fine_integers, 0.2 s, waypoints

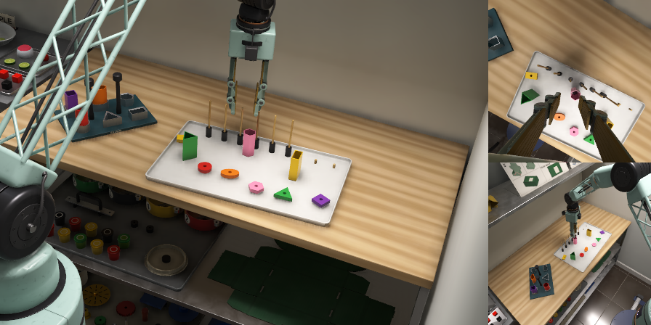R 857 -130 1016, -1 2 -100, 39 -92 -2, 50. Base. Camera -692 -731 1987, 76 29 -57, 40 -91 7
85701,-12990,101625,-30611,-6243,45,4980,0,0,0

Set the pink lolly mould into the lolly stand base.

86246,-14652,99025,-30799,-6297,-15,4980,-6,17,1
